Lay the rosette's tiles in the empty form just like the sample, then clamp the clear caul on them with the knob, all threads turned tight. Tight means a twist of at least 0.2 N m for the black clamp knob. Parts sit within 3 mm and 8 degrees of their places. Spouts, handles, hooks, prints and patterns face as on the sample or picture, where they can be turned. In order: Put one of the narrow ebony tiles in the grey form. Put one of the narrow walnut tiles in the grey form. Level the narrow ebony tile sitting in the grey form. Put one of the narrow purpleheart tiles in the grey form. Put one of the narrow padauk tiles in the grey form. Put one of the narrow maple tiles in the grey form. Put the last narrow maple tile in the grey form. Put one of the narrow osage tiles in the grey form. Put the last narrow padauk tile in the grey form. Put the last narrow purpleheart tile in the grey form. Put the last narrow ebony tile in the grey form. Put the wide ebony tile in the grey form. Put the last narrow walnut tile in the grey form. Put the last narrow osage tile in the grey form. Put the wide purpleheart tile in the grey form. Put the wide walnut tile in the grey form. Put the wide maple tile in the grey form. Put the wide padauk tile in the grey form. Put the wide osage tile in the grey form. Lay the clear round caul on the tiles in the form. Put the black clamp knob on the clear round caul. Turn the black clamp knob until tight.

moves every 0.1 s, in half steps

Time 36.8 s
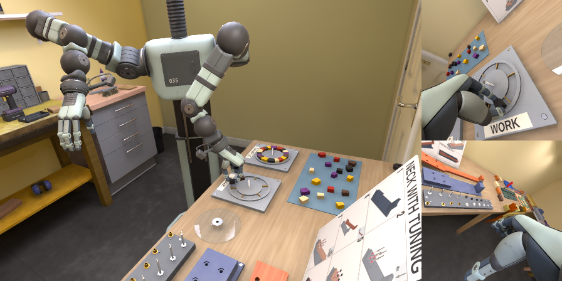C526 R412564402500600500500500400081t513490603i518589604m503590605r489590602e368494475 L509622428489599503402488516006t513474604i513448605m505463554r492465549e515515444

hold
L501500503500502500500
L506504502496506505500
L508510503493508508500
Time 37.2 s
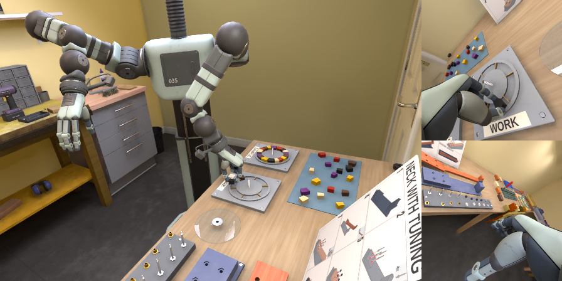C526 R412564402500600500500500400081t513490603i518589604m503590605r489590602e368494475 L508622428488599502403487518006t513474604i513448605m505462553r492465547e516515444

L508512501494506511500
L506512500497502514500
L509508499500500511500
L511506500501500503500
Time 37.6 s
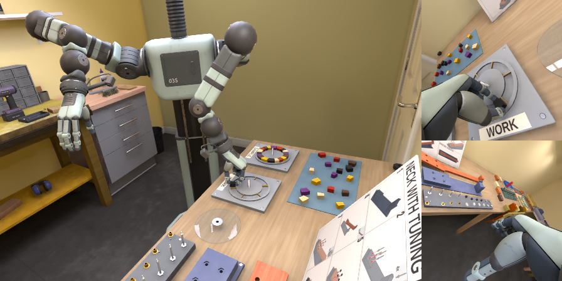C526 R412564402500600499500499400081t513490603i518589604m503590605r489590602e368494475 L510625428480598500404480521006t513474604i513448605m505462553r492465547e522516444

L504504500499500491500
L497504501497500480500
L496504500497500480500
L496504500498500489500
